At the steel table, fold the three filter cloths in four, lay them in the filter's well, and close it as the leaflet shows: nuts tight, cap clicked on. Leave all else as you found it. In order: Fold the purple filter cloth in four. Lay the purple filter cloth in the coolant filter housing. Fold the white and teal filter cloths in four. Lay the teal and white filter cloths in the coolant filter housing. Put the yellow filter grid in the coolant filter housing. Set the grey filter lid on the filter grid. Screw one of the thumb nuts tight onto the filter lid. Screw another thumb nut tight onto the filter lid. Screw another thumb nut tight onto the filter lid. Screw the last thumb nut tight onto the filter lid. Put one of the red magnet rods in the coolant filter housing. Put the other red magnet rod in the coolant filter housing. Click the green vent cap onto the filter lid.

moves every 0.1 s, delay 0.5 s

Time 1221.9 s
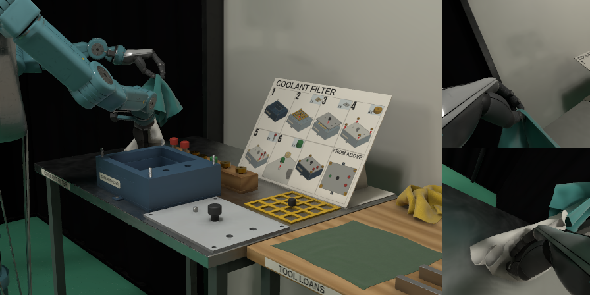C514 R437627724500600502494498600012t515533623i521560625m504561625e420559634 L447572767561579489427550453000t515459623i522447625m504447623e331555745

hold
hold
hold
L501491502
L501487502
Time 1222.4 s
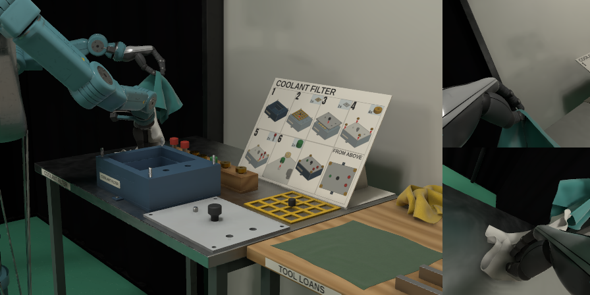C514 R437627724500600502494498600014t515532624i521561625m504561625e420559634 L448569767561579489427550453000t514460623i522447624m504447623e331554747

L501488502
Li499509496
hold
hold
hold
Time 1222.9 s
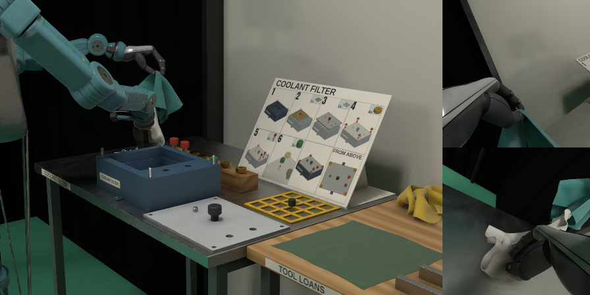C514 R437627724500600502494498600014t515532624i521561625m504562625e420560634 L448568768561579489427550453000t514460624i522447624m504447623e331553747

hold
hold
L500491502
L501486502
L501488502
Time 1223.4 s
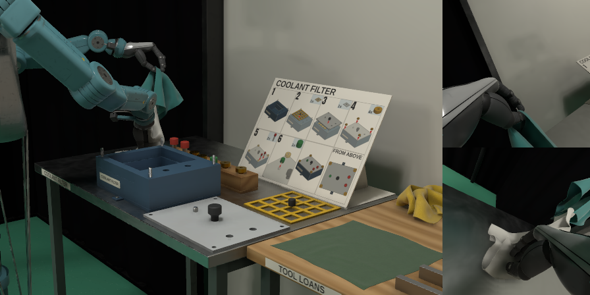C514 R437627724501600502494498600013t515533624i521561625m504561625e420560634 L448566768561579489427550453000t514461624i522449624m504447623e331553747

hold
hold
hold
hold
hold
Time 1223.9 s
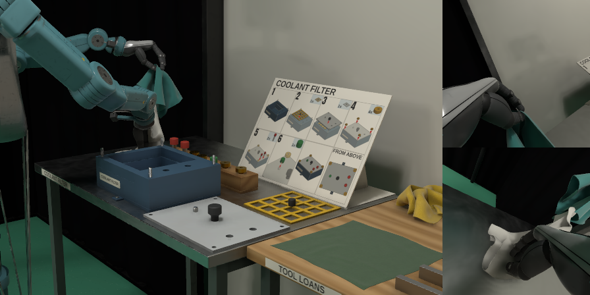C514 R437627725501600502494498600014t515533624i521561625m504561625e420559634 L448564768561579489427550453000t513462624i522449624m504447623e331552748

hold
L500493502
L501488502
L501490501
hold
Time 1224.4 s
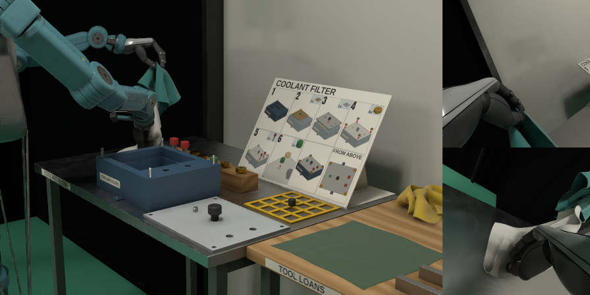C514 R437627724501600502494498600013t515533624i521561625m504561625e420559634 L448562768561579489427550453000t513462624i522449624m504447624e332552748

L500497501
hold
hold
hold
hold
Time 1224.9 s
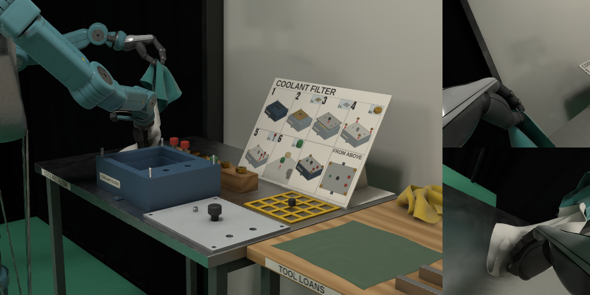C514 R437627724501600502494498600012t514534623i521561625m504561624e420559634 L448560768561579490427550453000t513462624i522449624m504447623e332551748

hold
hold
hold
hold
hold
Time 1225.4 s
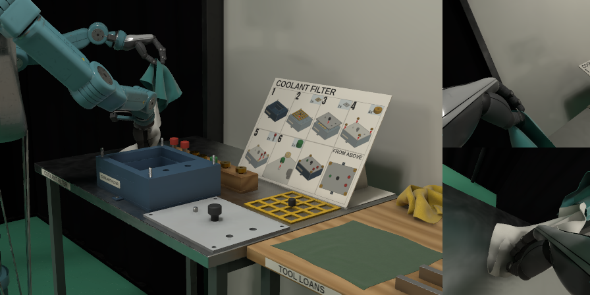C514 R437627724501600502494498600012t514534623i521561625m504561624e420559634 L448559768561579490427550453000t513462624i522449624m504447623e332551748

hold
hold
hold
hold
hold
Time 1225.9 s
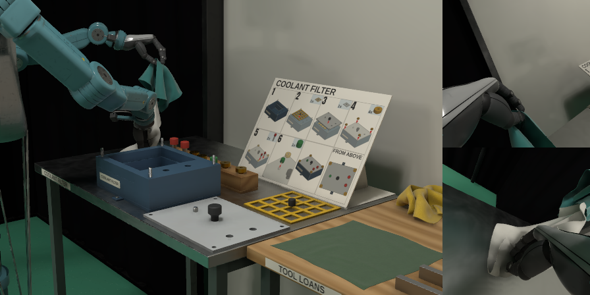C514 R437627724501600502494498600012t514534623i521561625m504561624e420559634 L448559768561579490427550453000t513462624i522449624m504447623e332551748

hold
hold
hold
hold
hold
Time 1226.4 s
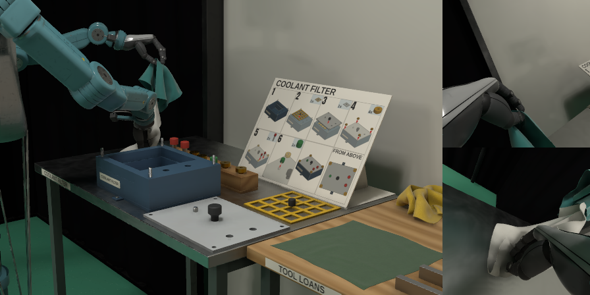C514 R437627724501600502494498600012t514534623i521561625m504561624e420559634 L448559768561579490427550453000t513462624i522449624m504447623e332551748

hold
hold
hold
hold
hold
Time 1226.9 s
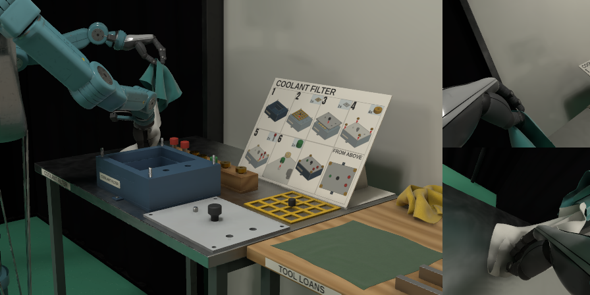C514 R437627724501600502494498600012t514534623i521561625m504561624e420559634 L448559768561579490427550453000t513462624i522449624m504447623e332551748

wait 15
L501501489
L502503477
L502504470
Rt501497501 L502506470
L502507470
L502507472
L501505482
hold
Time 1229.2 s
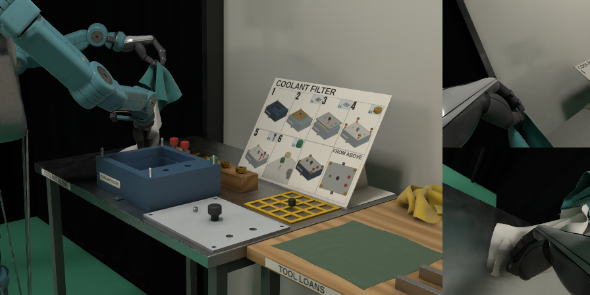C514 R437627724501600502494498600012t514534623i521561625m504561624e420559634 L449560762561578490428550453000t513461624i522449624m504447624e332553746

hold
hold
hold
hold
L501501499
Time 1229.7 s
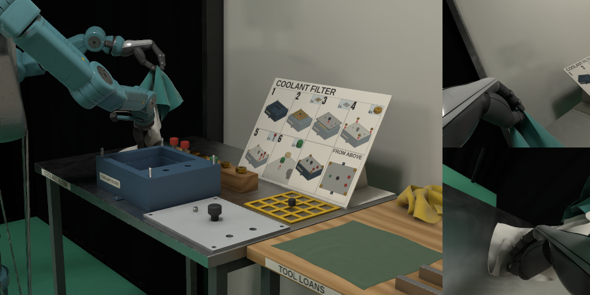C514 R437627724500600502494498600012t514534623i521561625m504561624e420559635 L450563749561578490428550453000t513460624i522449624m504447624e333559739

hold
hold
hold
hold
hold
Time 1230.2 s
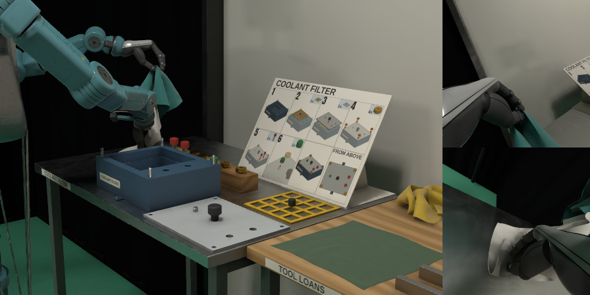C514 R437627724500600501494499600012t514534623i521561625m504561624e420559635 L450563749561578489427550453000t513460624i522449624m504447624e333559739

L511445510
L519398517
Rm500501501 L515417512
L505468504
L500492502
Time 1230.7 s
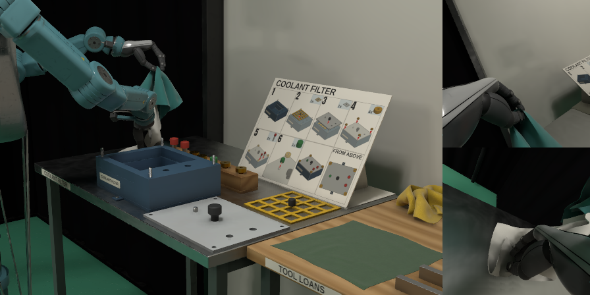C514 R437627724500600501494499600012t514534623i521561625m504561624e420559635 L450563749561578489427550453000t513460624i522449624m504447624e333560739

hold
Rt501498501
hold
hold
Rm500502501
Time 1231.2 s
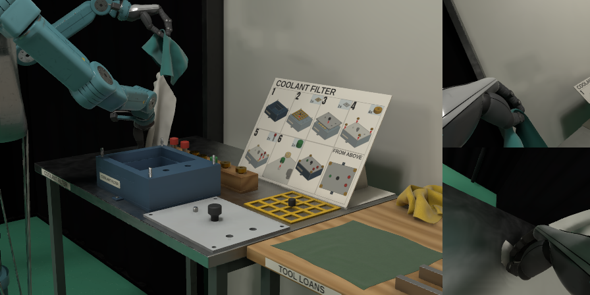C514 R437627724501600502494498600012t514533624i521561625m504559623e420559634 L455535753560579489427550453000t512463624i521451623m504446624e344545745

Ri500499500
hold
hold
hold
hold
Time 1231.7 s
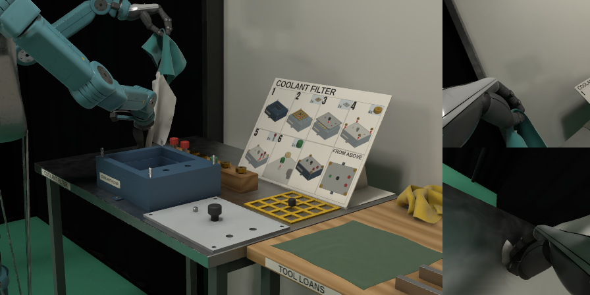C514 R437627724501600501494499600011t514534624i521561625m504559624e420559635 L455535753561579489427550453000t512463624i521451623m504446624e344545745

hold
hold
hold
hold
hold
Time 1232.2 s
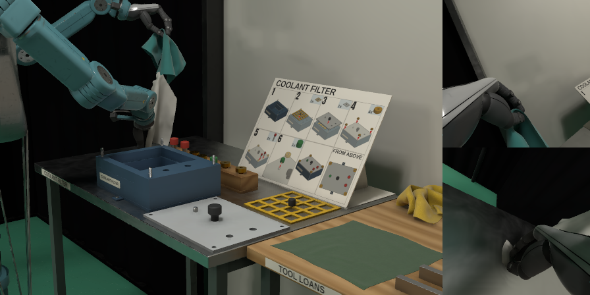C514 R437627724501600501494499600011t513534624i521561625m504559624e420559635 L455535753561579490427550453000t512463624i521451623m504446624e344545745

hold
hold
hold
hold
hold
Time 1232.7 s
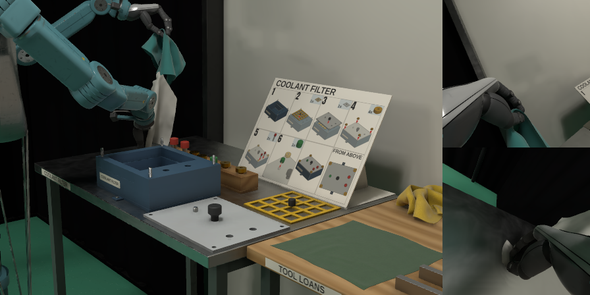C514 R437627724501600501494499600011t513534624i521561625m504559624e420559635 L455535753561579490427550453000t512463624i521451623m504446624e344545745

hold
hold
hold
hold
hold
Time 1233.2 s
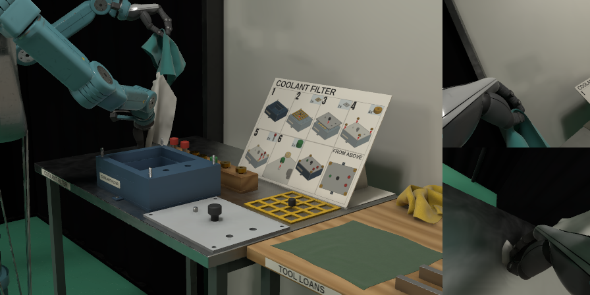C514 R437627724501600501494499600011t513534624i521561625m504559624e420559635 L455535753561579489427550453000t512463624i521451623m504446624e344545745

hold
hold
hold
hold
hold
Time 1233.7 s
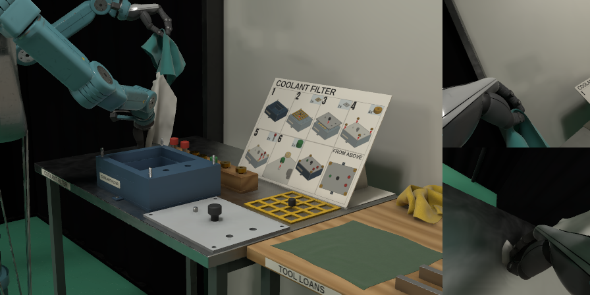C514 R437627724501600501494499600011t513534624i521561625m504559624e420559635 L455535753561579489427550453000t512463624i521451623m504446624e344545745

hold
hold
R499499494i500501500 L499500500
R499490492t502496501m500503502 L499502500
R500483493t501492500i500508500m500508501 L499503500
R500479494500501501500t500497500i500503500m500503500 L499506499
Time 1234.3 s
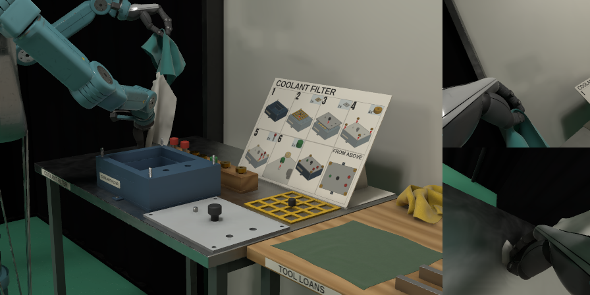C514 R437627724501600501494499600011t513534624i521561625m504559624e420559635 L455535753561579489427550453000t512463624i521451623m504446624e344545745

R501479490501503505500t500493500i500507500m500507500 L499506499
R501480486501505510500t500498500i500502500m500502500 L498505498
R501480484502506512500t500493500i500507500m500507500 L492504495500500501500e493503504
R500481484502507512500t500498500i500502500m500502500 L486504492
R500481484502507512500t500494500i500505500m500505500 L482505492501501502500
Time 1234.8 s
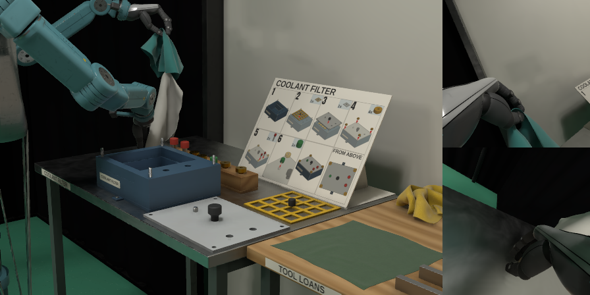C514 R437623722500600500494500600017t515531624i521562625m504563625e422560631 L455535754561578490428550453000t512461624i522450623m504446624e344545745

R501481484502506512500t500498500i500502500m500502500 L482504492
R501481483501506512500t500495500i500505500m500505500 L483504492500501502500
R501481484501507512500t500498500i500502500m500502500 L483503491500501502500
R501481484502507512500t500496500i500504500m500504500 L483503491500501502500
R500482484502507512500i500502500m500502500 L483503492500501502500
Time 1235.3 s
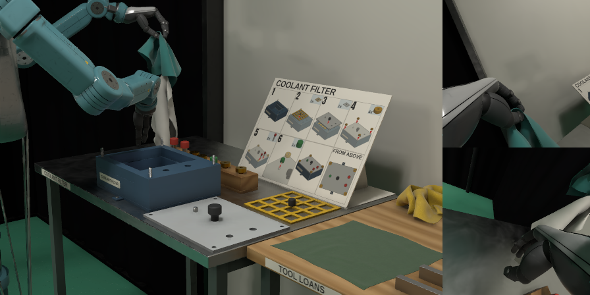C514 R437612715485599504503497600032t515523624i521571625m504571625e426561621 L452537752561579490427550453000t512461624i522449624m504446624e341547746

R499482488504507512500t500497500i500503500m500503500 L483504492
R498484492506508513500e499502483 L483504491500501502500
R498484494507508513500t501498500i500502500m500502500 L482504491
R498484494507508513500t501498500i500502500m500502500 L482503491501501502500
R497484494507508513500 L483503492
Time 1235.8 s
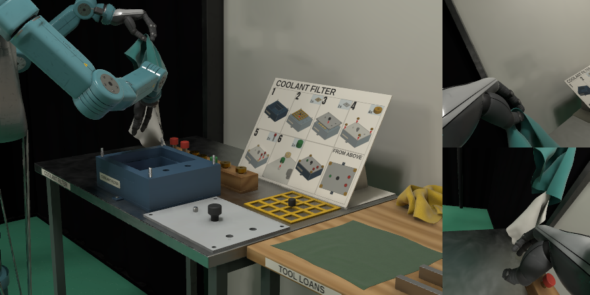C514 R436602707465593510516496599041t515519624i521575625m504575625e428562610 L442539747558581489425548454000t512461624i522449624m504446624e334551747

R497485494507509513500t500498500i500502500m500502500 L483503492500501502500
R497485494507509513500t500498500 L483504492
R497485494507508513500t500498500i500502500m500502500 L483503491500500502500
R497485494508508513500 L483503491501500502500
R496485494508508513500t500498500i500502500 L483503492501501502500
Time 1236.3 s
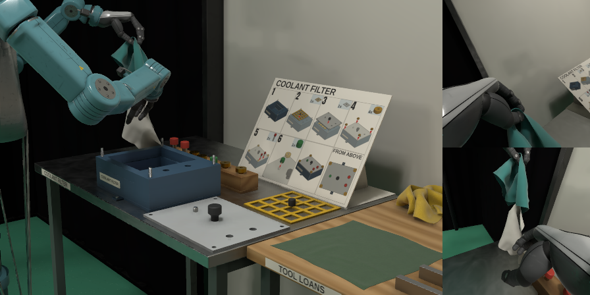C514 R435593703449583523530492595047t515516624i521578625m504578625e427563601 L433541743556582489423546455000t512461624i522449624m504446624e328555747

R496485494507508513500i500501500m500501500 L483504492500501502500
R496486495506508512500 L483504492
R498491497504505508500 L490502495500501501500
L497501498
R500500500
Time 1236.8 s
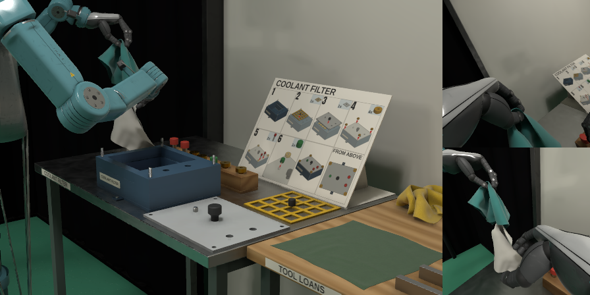C514 R433583700435562544549489587052t515513624i521581625m504581625e422567593 L423543737553584489421544456000t512461624i522449624m504446624e322557748

hold
hold
hold
hold
hold
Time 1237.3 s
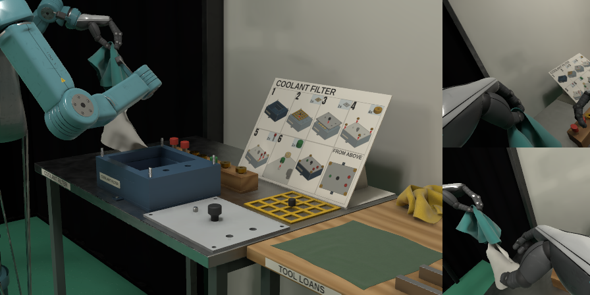C514 R431577698432547556559491580055t515512624i521582625m504582625e418569588 L417544734551585489420543458000t512461624i522449624m504446624e317558748

hold
hold
hold
hold
hold
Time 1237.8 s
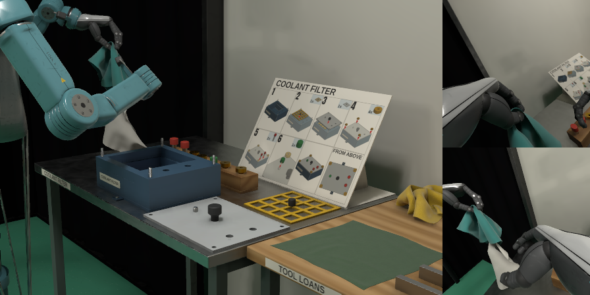C514 R431577698431547556559491580055t515512624i521582625m504582625e418569588 L417544734551585489420542458000t512461624i522449624m504446624e317558748

hold
hold
hold
hold
hold
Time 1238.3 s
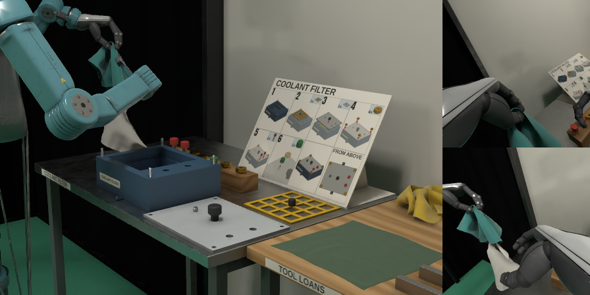C514 R431577698431547556559491580055t515512624i521582625m504582625e418569588 L417544734551585489420542458000t512461624i522449624m504446624e317558748

hold
hold
hold
hold
R500501508501503502500t500497500i500503500m500503500
